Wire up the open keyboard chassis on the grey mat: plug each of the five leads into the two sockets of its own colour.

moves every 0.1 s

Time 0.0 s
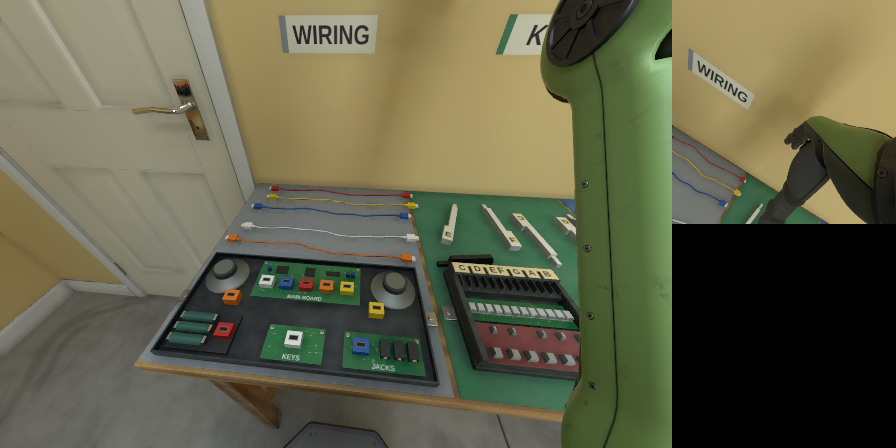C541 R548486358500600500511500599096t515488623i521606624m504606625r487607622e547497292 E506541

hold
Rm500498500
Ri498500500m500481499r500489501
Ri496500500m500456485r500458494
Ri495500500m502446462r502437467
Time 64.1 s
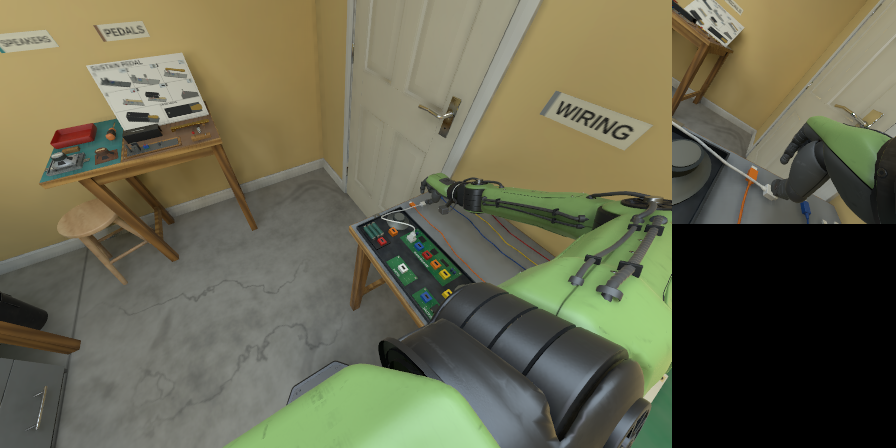C552 R580640394499593537471464589014t515526624i516567625m506543574r490540566e609566296 E471552

R495502504509514490500
R495503503506513490500
R495503503503512491500
R497503503501511491500
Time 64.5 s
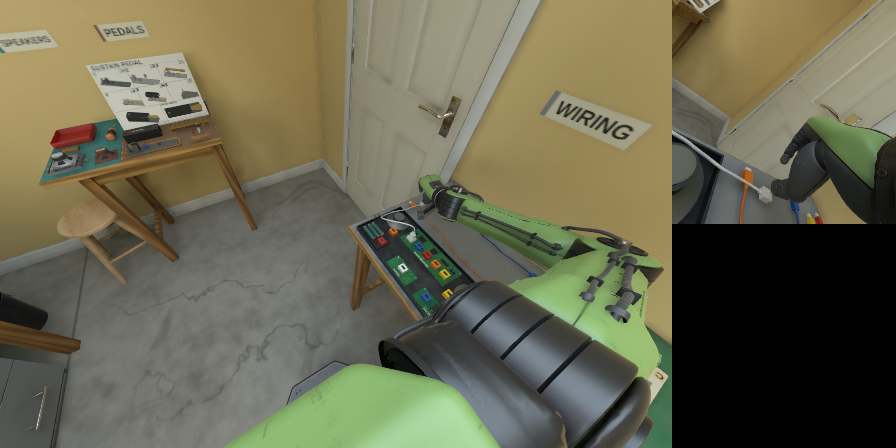C552 R579641395520588543483460590014t515526624i516567625m506543574r490540566e606583291 E471552

R498502503499509491500
R498502502497506490500
R497501501496504489500
R497502501494502488500
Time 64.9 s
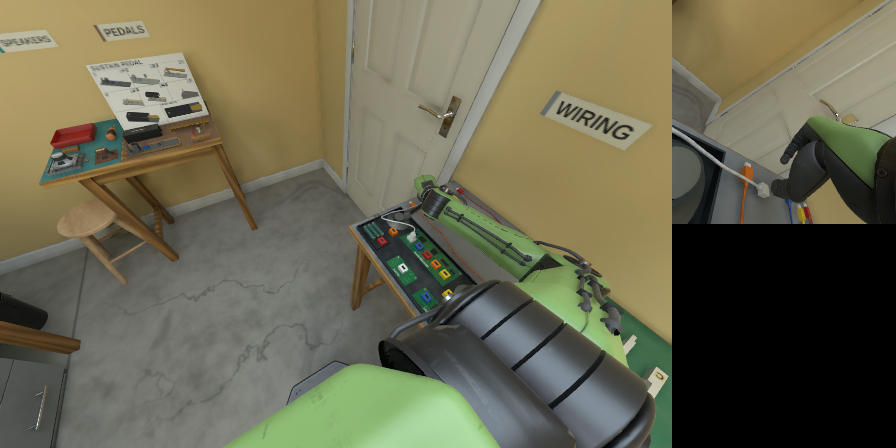C552 R578642396537585537487465593014t515526624i516567625m506543574r490540566e599595291 E471552

R497503501493499486500
R498505501491495483500
R499505501490493481500
R501505500490492482500
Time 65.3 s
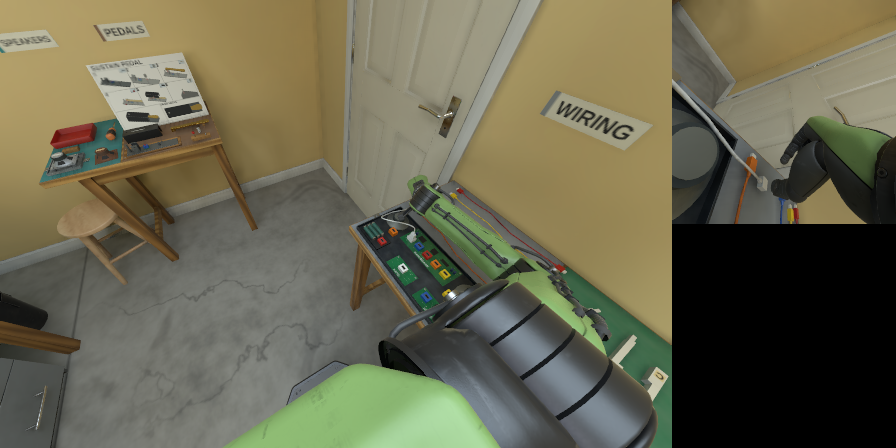C552 R578643396555578530475481595014t515526624i516567625m506543574r490540566e592603293 E471552

R501505499491492484500
R501504499493493487500
R501502500495494491500
R500502500497497495500
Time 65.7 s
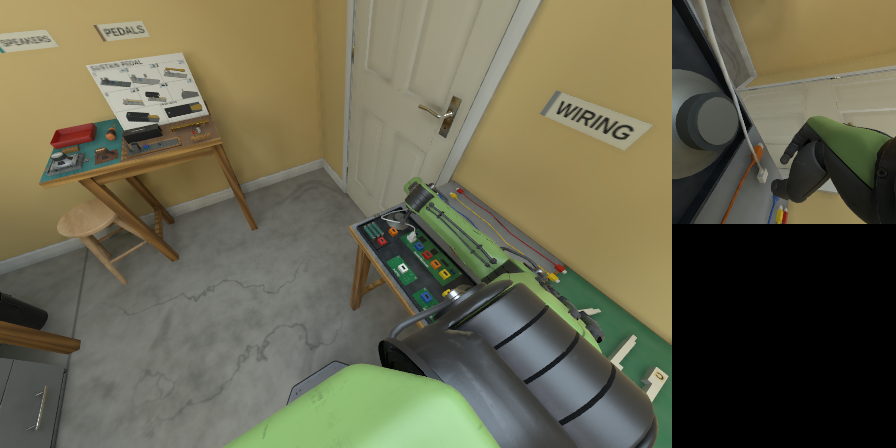C552 R579645396566570528463497593014t515526624i516567625m506543574r490540566e588606294 E471552

hold
hold
R500499500
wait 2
R502505499500498500500
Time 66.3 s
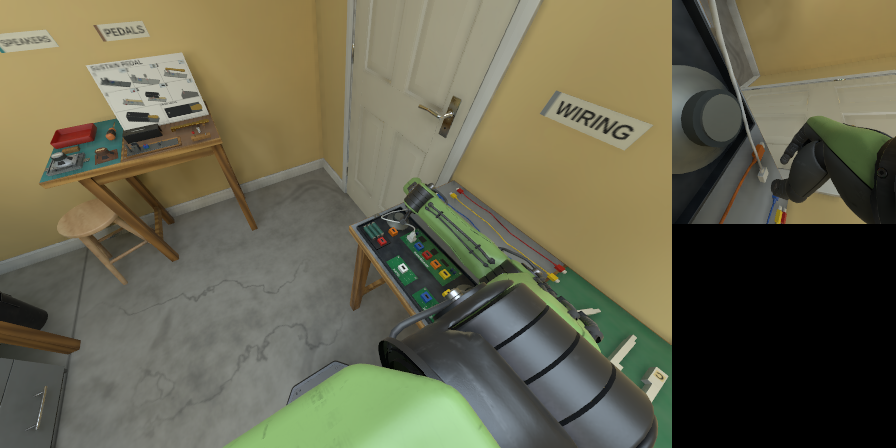C552 R579645396567569528463499593014t515526624i516567625m506543574r490540566e588606294 E471552

R503510499500496499500
R505513501500496499500
R505514502500497500500
R504513502499498500500
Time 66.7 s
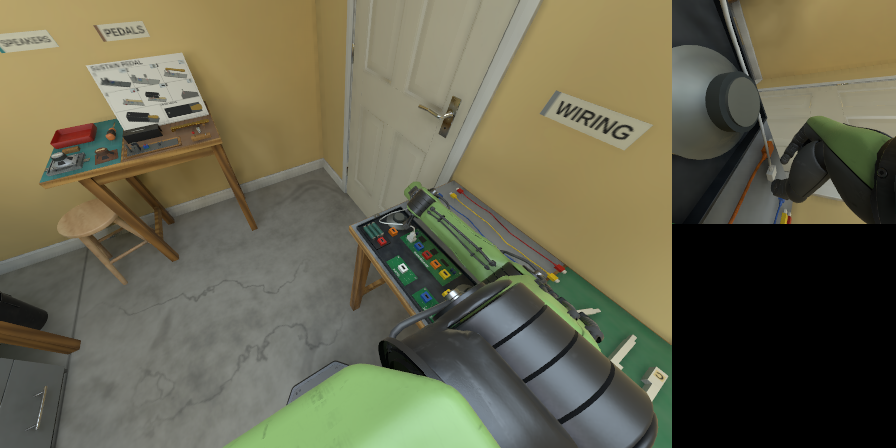C552 R581650396566568531458499591014t515526624i516567625m506543574r490540566e588606293 E471552

R502510501
R501507500
R500505500500500501500
hold
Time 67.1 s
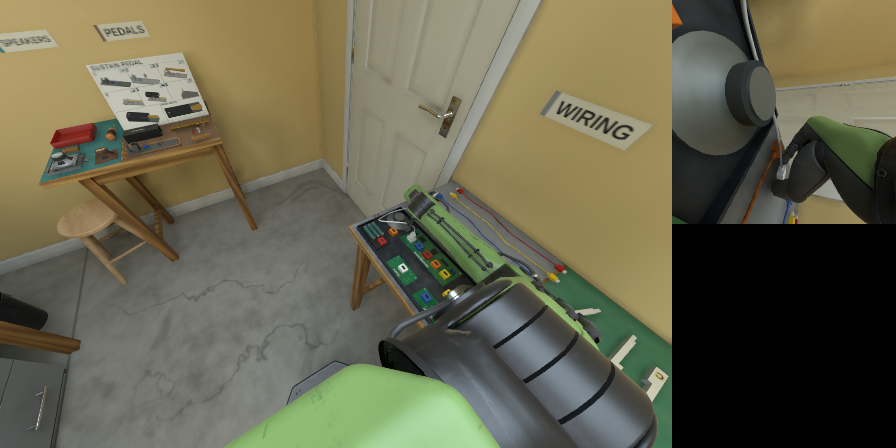C552 R581653397566569531457500590014t514526624i515567625m506543574r490540566e587608293 E471552

hold
Rt501504500i500497500
Rt501505500i500496500
hold
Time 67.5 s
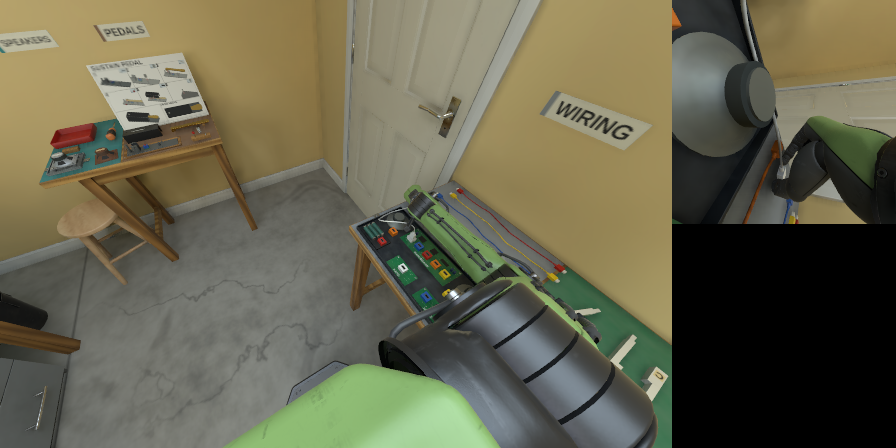C552 R581653397565569531457500590012t514528624i515566625m506543574r490540566e587608293 E471552

Rt501505500i501495500
Rt501505500i501495500
R501502499t501505500i501494500
R501502499t501505500i501492500
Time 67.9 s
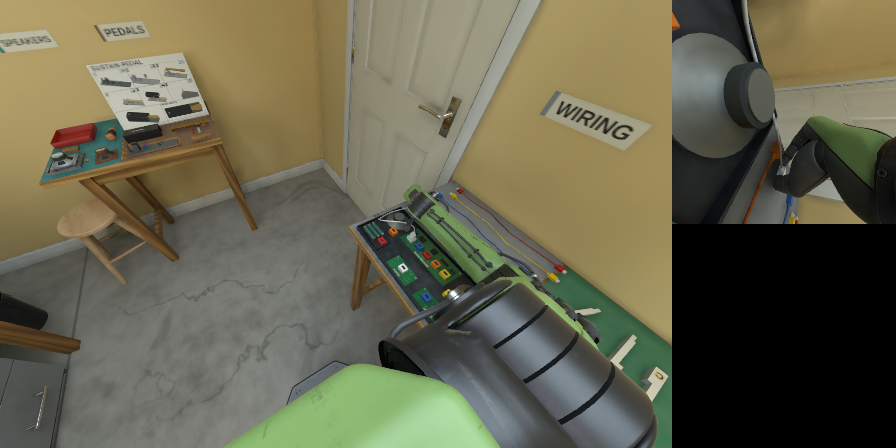C552 R581653397565569531457499590006t515533625i515564626m506543574r490540566e587608293 E471552

Rt500505500i501491499
Rt500502500i501492499
Rt501510496i502486495m500500499r500500499
Rt502520492i504477491m500500497r500500497
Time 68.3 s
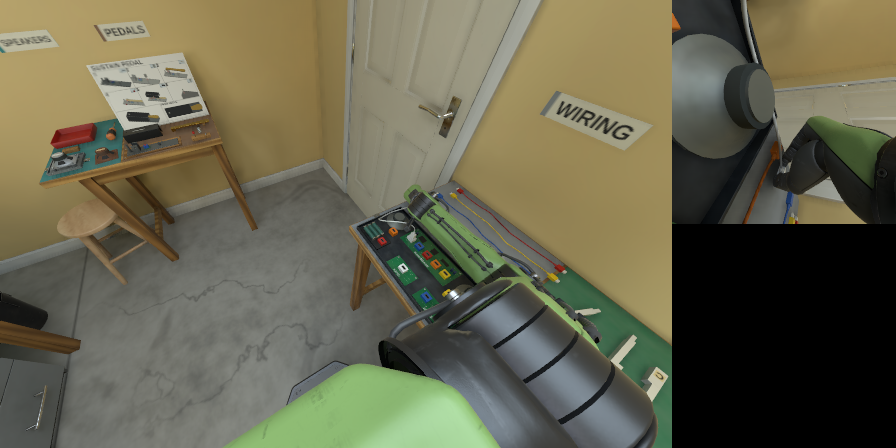C552 R581653397565569532457499590003t515534625i515561627m506543573r490540566e587608293 E471552

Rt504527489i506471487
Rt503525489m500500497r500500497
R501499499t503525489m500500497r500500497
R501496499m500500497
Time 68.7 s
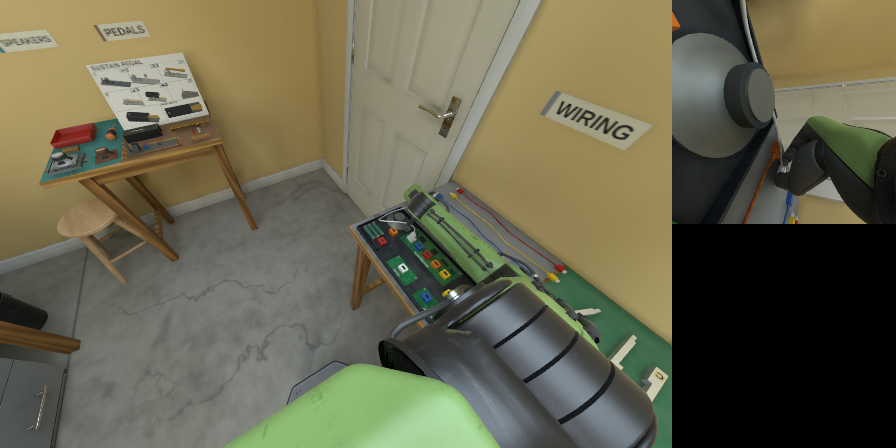C552 R581653397565569531457499590001t515536624i515561626m506544570r490541562e588607293 E471552

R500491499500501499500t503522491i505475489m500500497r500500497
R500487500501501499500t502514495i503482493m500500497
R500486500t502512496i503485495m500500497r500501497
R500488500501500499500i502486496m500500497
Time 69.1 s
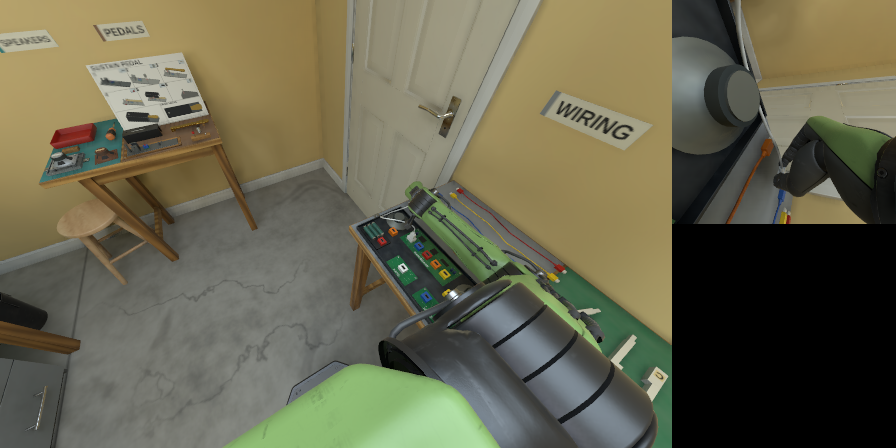C552 R581648396567568531458499591003t515534624i516560626m506544566r490541558e589606293 E471552

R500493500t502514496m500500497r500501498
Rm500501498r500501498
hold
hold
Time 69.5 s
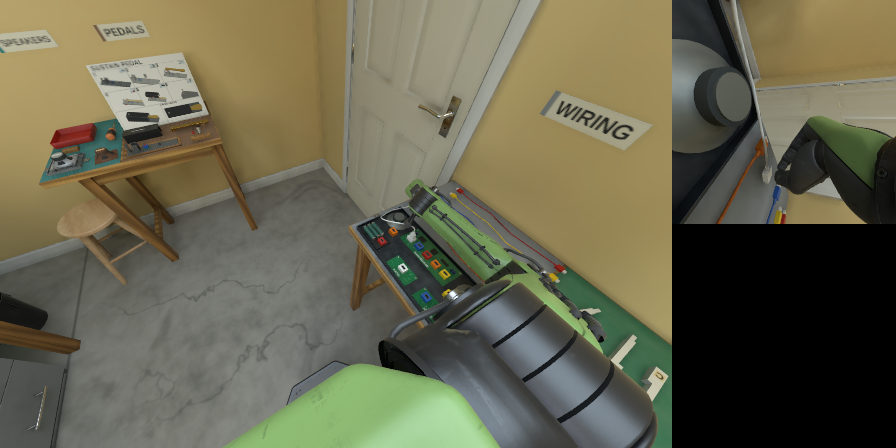C552 R581647396567567532458499591000t516541623i517552624m506545563r490542556e590605293 E471552

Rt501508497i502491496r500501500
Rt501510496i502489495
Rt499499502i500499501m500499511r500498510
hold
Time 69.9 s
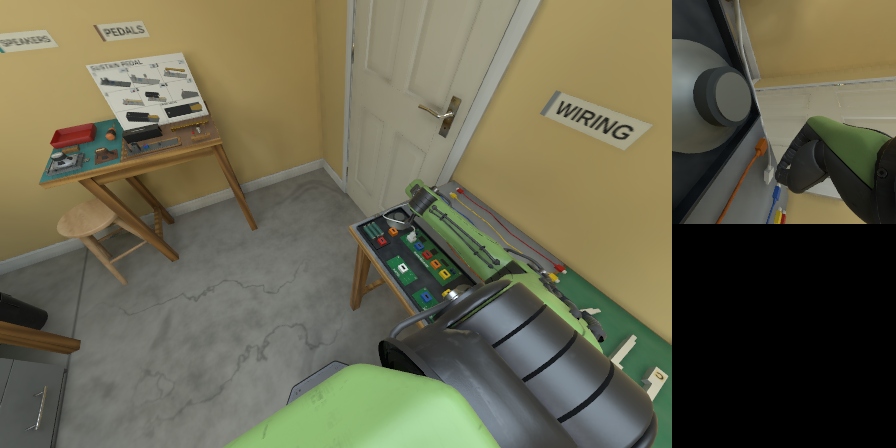C552 R581647396567567532458499591000t515541623i517552625m507544566r490542558e590605293 E471552

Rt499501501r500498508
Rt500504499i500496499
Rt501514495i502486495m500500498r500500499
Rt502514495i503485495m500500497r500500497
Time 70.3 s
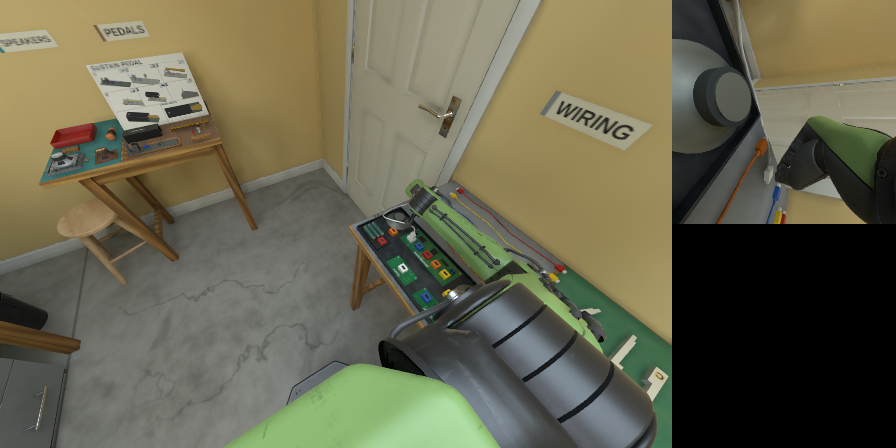C552 R581647397567567532458499591000t515541624i517552626m506544573r490540566e590605293 E471552

Rt501504499i501495499m500500497r500500497
Rt501503499m500500498
Rt500497499i499503500m500499500r500500501
Rt500490500i498511501m500500503r500500502
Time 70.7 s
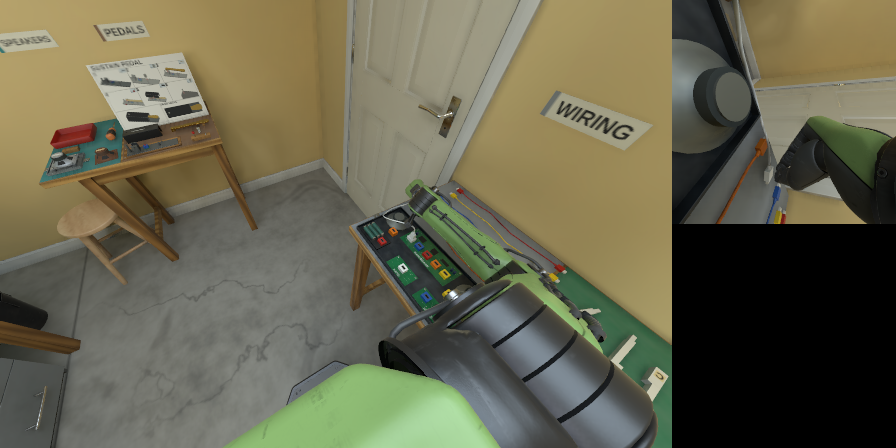C552 R581647396567567532458499591000t515540624i517552626m506543570r490540563e590605293 E471552

Rt500486500i498516500m500500504r500500503
hold
Rt500494500
hold
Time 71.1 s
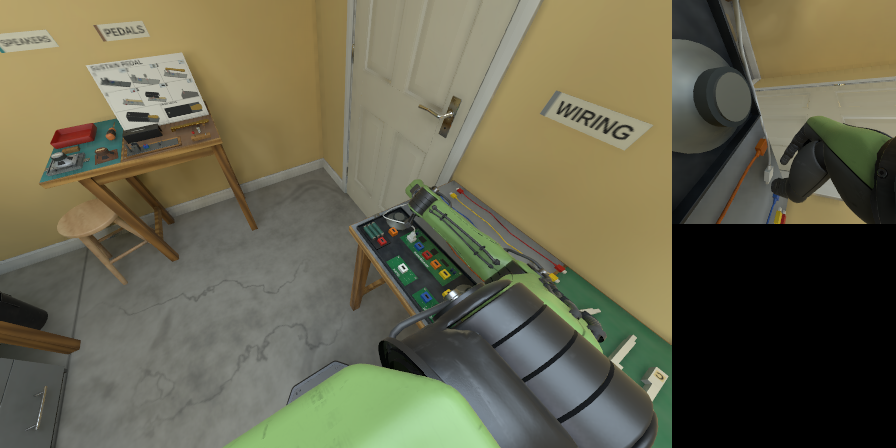C552 R581647396567567532458499591014t515527624i515567626m507543574r490540566e590605293 E471552

hold
hold
hold
R502498506499509504500
R504498511498517508500
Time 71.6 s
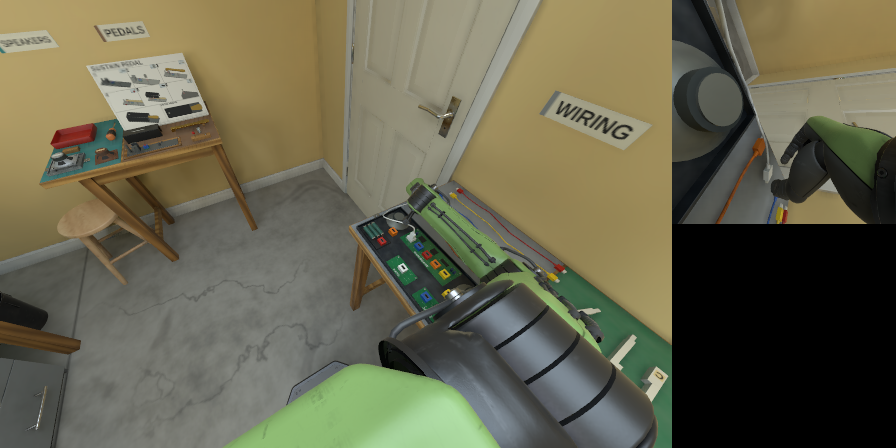C552 R582646398567570525466498594015t515526624i515568626m507543574r490540566e588605295 E471552

R503504511497518509500
R504510507496514507500
R505513502497508505500
R504512500
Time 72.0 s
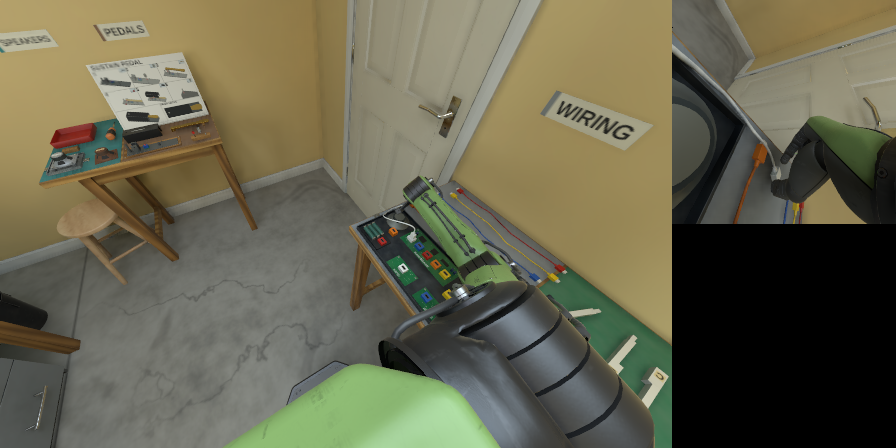C552 R584651400563577511483500599015t515526624i515568626m507543574r490540566e580608301 E471552

R502509500
R500507500t500505500i500495500
R500504500500500500500
Rt501506500i501493500
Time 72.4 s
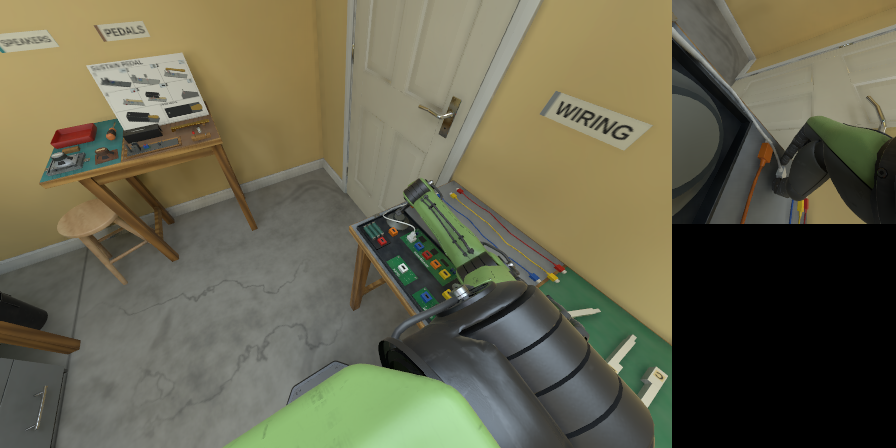C552 R584653400563577511483500599011t514529624i515566626m507543574r490540566e579609301 E471552

Rt501505500i501492499
Rt500505500i501491499
Rt500505500i501490499
R501503499499500500500t500505500
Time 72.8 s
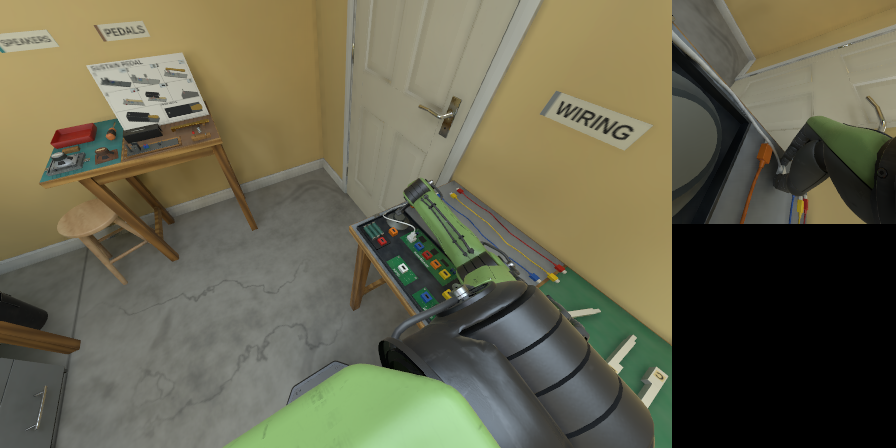C552 R584653400562577512483499598004t515534625i515563627m507543574r490540566e579609301 E471552

Rt500501499i501493498
Rt501510496i502485495m500500499r500500499
Rt502520492i504476490m500500497r500500497
R500503498t503525490i505470487
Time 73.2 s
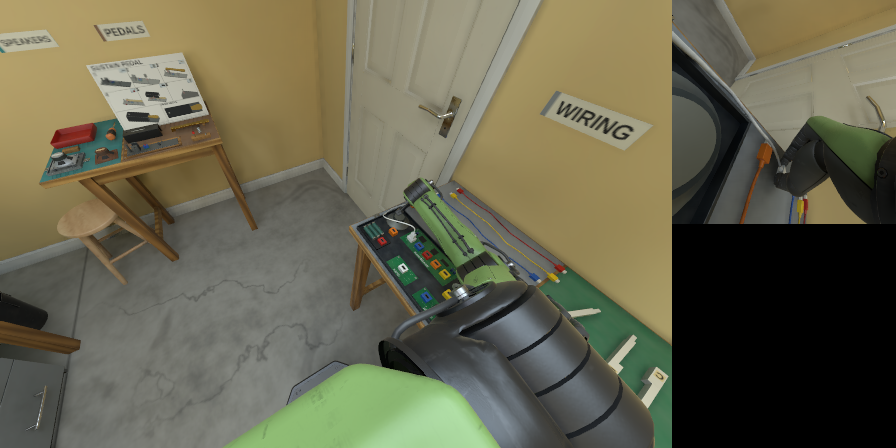C552 R584653400563577512483499598002t515536624i515561626m507544572r490540564e579609301 E471552

R500500498m500500497r500500497
R500497498m500500497r500500497
R500493498500500499500i504472487m500500497
R500488499501501499500t504522492i502476490m500500497r500500497
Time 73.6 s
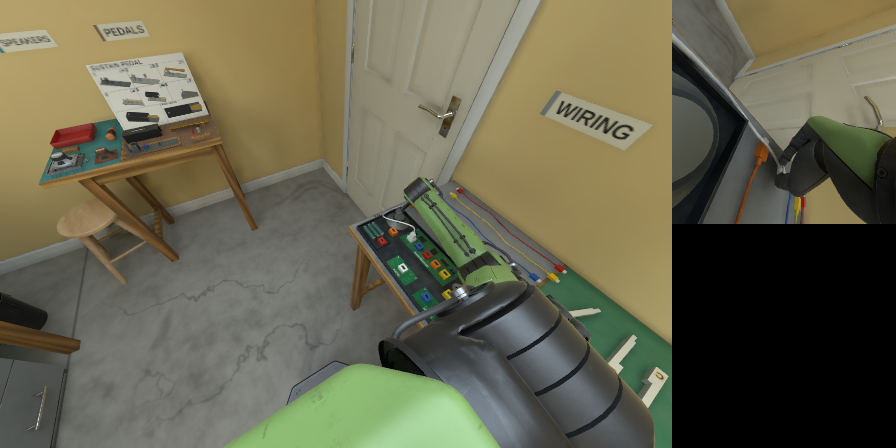C552 R584651400563576511483499599002t513535624i517559626m507544569r490540561e580608300 E471552

R500486500501501499500t505514495i501484494m500500497
R499488500t505512496i501487495m500500497r500501497
R499492500500500499500m500500497
Ri502487496m500500497r500501498
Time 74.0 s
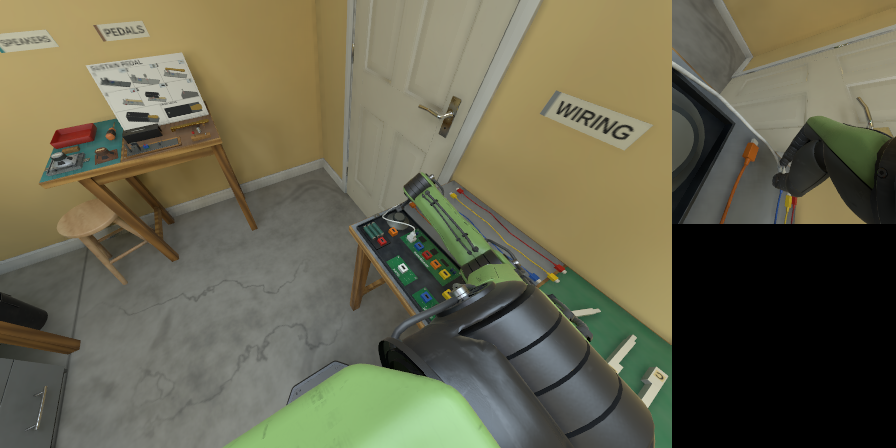C552 R584647400565576511484499599003t516534624i516560626m507544565r490541557e581607301 E471552

Rt501513496i502487496m500501498r500501499
R500500500
Rm500501499r500501499
R500495500e499494500
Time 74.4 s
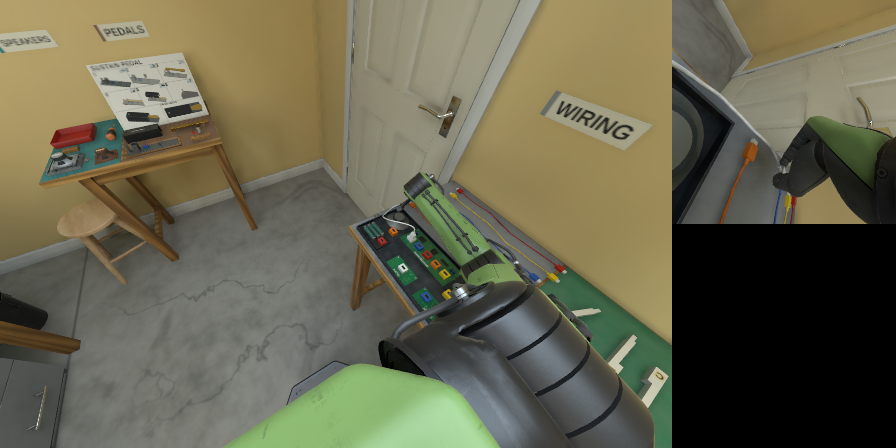C552 R584647400565576511484499599004t516534624i515560626m507545563r490542556e581607301 E471552

R500487500e500486500
R500479500e500480500
R500474499e501478500
R500472499e501476500
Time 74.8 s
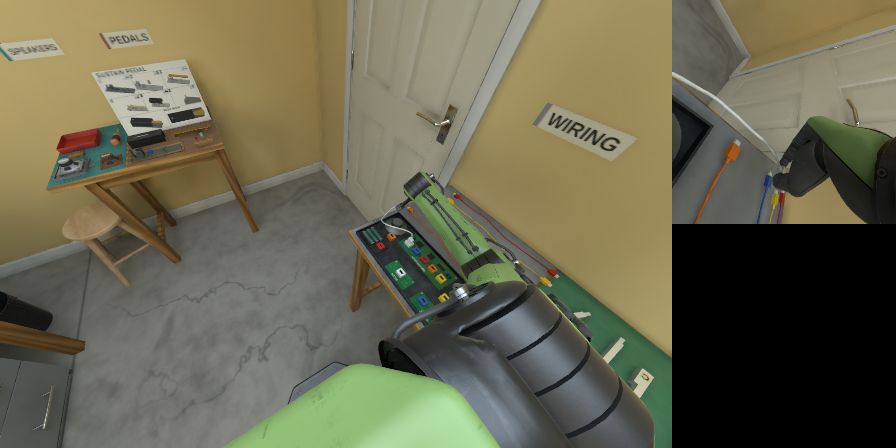C552 R584646400565575511484499599004t516534624i515560626m507545563r490543556e581608301 E471552

R500474500e501476500
R500480500e499478500
R500488500e499484499
hold
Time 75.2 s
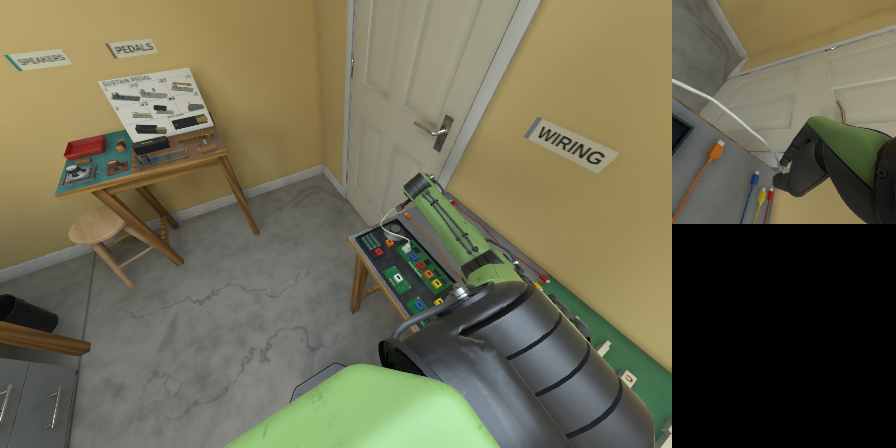C552 R584647400564576511484499599004t516534624i515560626m507545563r490543556e581607301 E471552

hold
hold
hold
hold
R496492492503499500500
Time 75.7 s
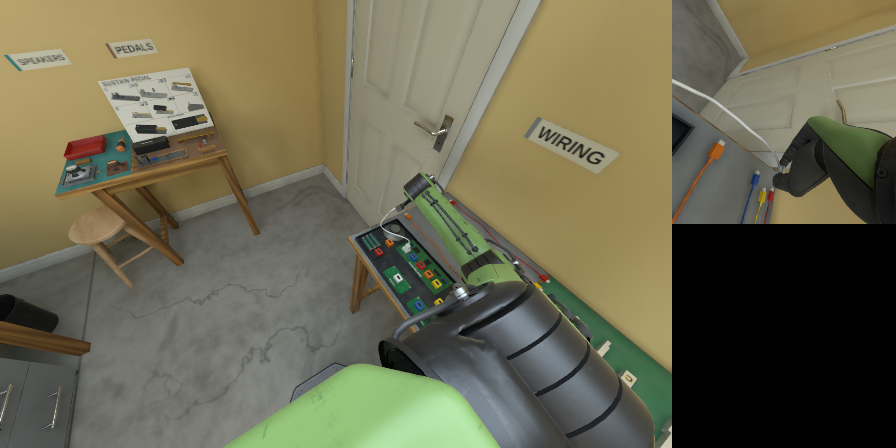C552 R584647400564576511484499599004t516534624i515560626m507545563r490543556e581607301 E471552

R491486483507497501500
R487483474508495502500
R484481470508494503500t501516495i503484495r500501500
R481481468507492504500t501518494i503482494
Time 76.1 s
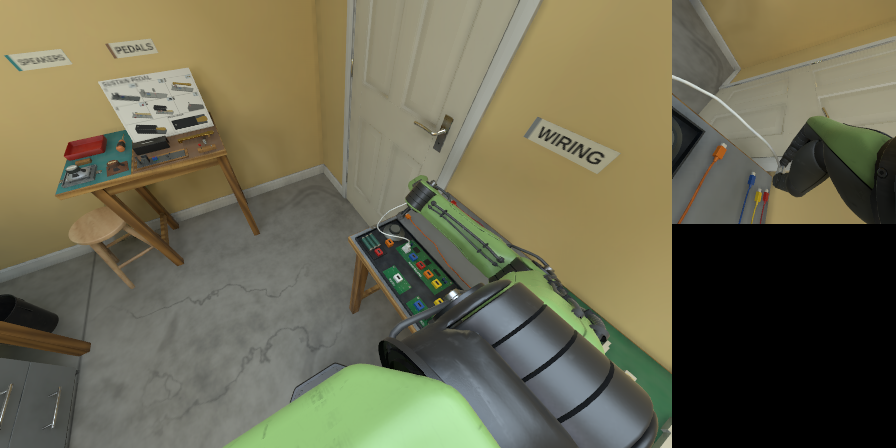C552 R579640391561575524478488597003t516534624i516560626m507545563r490543556e593601293 E471552

R479483468506491504500t502520493i504479492
R478486469504491505500t502522491i504476490
R477488470501491505500t503525490i504474489
R476493472499491505500i503473488
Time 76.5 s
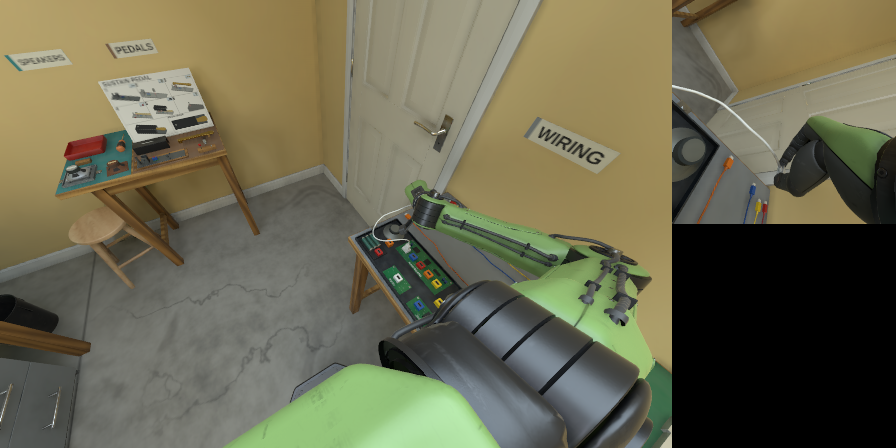C552 R570633378553577536466480592003t514535624i515560626m507545563r490543556e607582290 E471552

R475497473497490505500t504526489
R473502474494489507500
R469509475492487509500
R466518477488486512500t504525490
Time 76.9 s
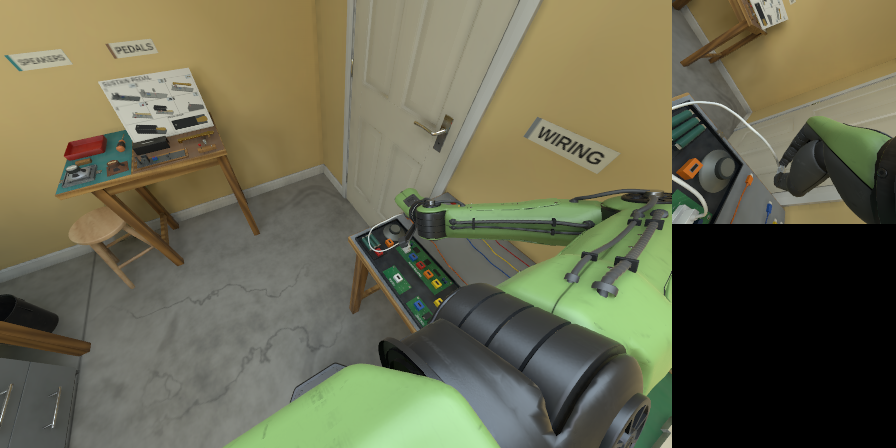C552 R557634368538584538453482586002t514535624i515560626m507545563r490543556e609561298 E471552

R468523479484486515500
R473524483483487515500
R479523487483488515500
R487520489483491515500
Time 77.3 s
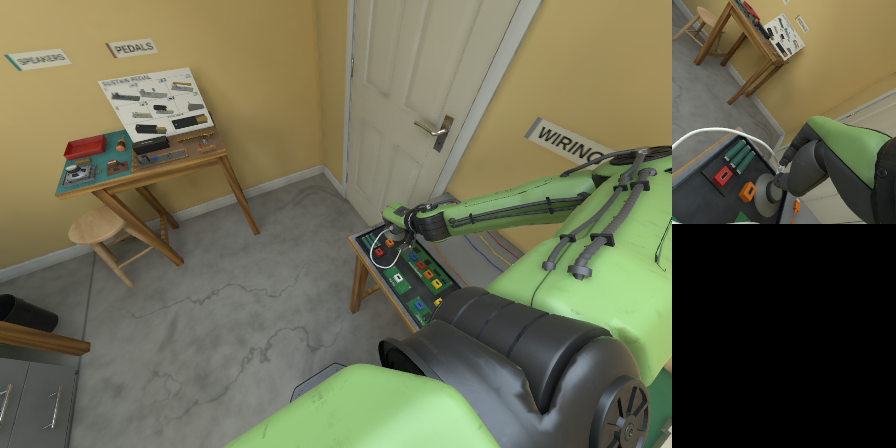C552 R545644359513597522440490579002t514535624i515560626m507545563r490543556e604550306 E471552

R493518488483493516500
R497514487483494516500
R500511487484495515500t504519493i503480492
R503508485483496515500t503512496i502487495
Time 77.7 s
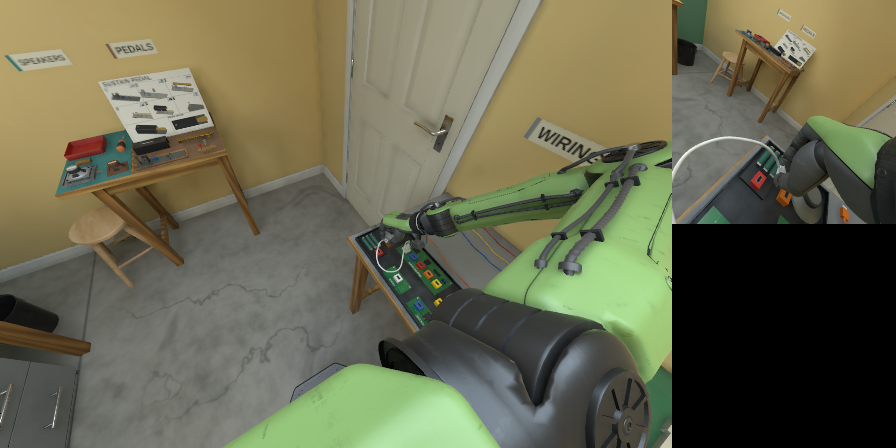C552 R542650353490599498435494576003t515535624i515560626m507545563r490543556e603550307 E471552

R506507482483498517500i502487496
R511506477482501518500
R516506472481503520500
R519506470482505520500t502513496i503485495
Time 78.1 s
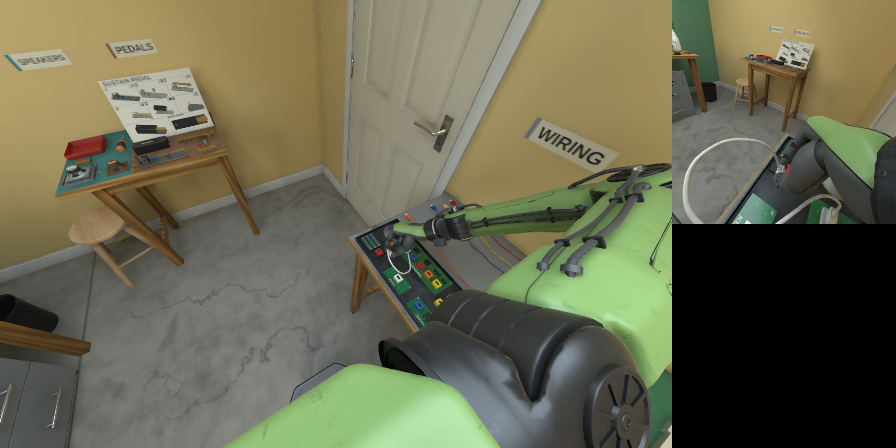C552 R546653343464589473436497577003t516535624i515561626m507545563r490543556e607556301 E471552

R520506469483507519500t502516495i503482494
R517508471487508516500t501514496i502484495
R512511477493508511500t500512497i502485495
R505511487498506504500
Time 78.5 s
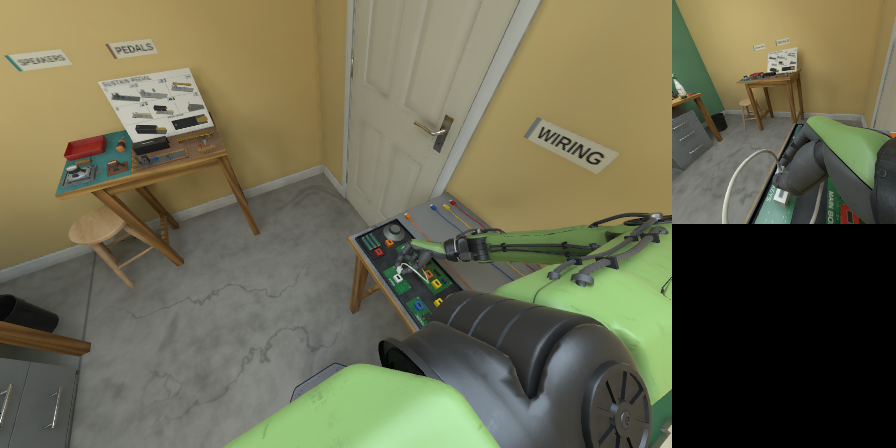C552 R552656331441572464446498584003t515534625i515560626m507545563r490543556e612567288 E471552

R501509496501504498500t501513496i503485495
R499505501
hold
hold
